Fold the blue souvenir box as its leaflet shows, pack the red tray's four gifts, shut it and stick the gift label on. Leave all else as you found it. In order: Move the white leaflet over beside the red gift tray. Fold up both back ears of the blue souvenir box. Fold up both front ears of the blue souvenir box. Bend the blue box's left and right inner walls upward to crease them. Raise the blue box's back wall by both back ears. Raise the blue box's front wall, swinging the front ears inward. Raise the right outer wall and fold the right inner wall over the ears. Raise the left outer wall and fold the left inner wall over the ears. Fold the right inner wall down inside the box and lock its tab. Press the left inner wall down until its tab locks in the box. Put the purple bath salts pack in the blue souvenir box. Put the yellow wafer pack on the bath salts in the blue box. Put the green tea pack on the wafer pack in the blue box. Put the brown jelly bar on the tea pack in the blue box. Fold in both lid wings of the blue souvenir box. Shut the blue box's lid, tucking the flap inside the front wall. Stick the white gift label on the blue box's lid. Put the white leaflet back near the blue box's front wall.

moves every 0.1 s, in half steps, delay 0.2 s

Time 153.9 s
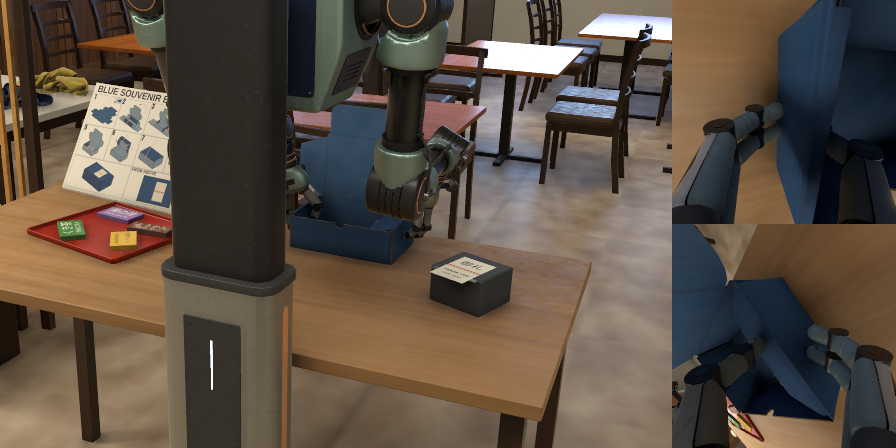C519 R541658713467585542546553429041t500474646i512532646m488532646e531609616 L485670735531595496587470462011t500521643i512492644m488492644e436607665

R496504500507458496500
R496504500507460496500t500500499
R494504501507462496500t500499500
R495504498506464495500
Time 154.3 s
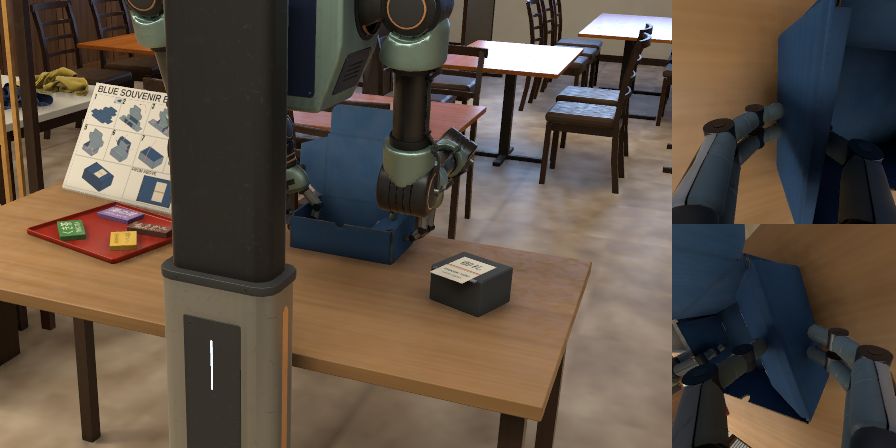C519 R540659713458584535567555450040t500474644i512532646m488532646e535608620 L485670735531595496587470462011t500521643i512492644m488492644e436607665

R496506500505466493500
R496516502498480492500t500499500
R498524501492496489500
R504526498490502485500
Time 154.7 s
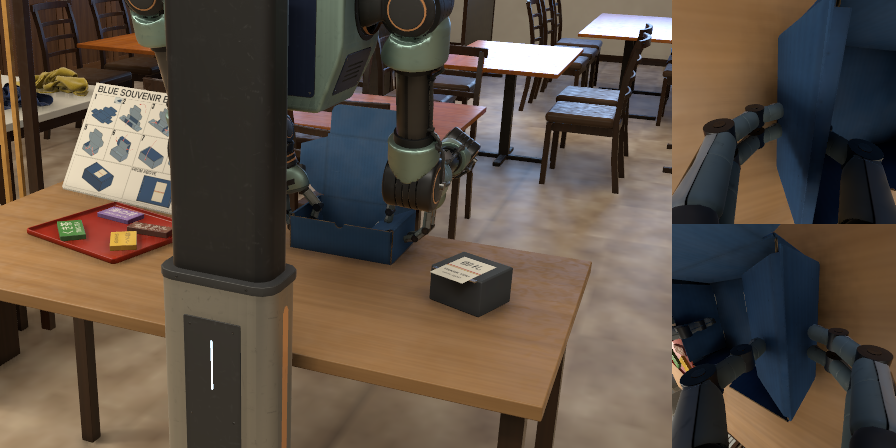C519 R538661713454584527580553471042t500473644i512532646m488532646e536607624 L485670735531595496587470462011t500521643i512492644m488492644e436607665

R508524498489502483500t500500501
R509524500487500484500
R510522497485500485500
R510522497486500482500
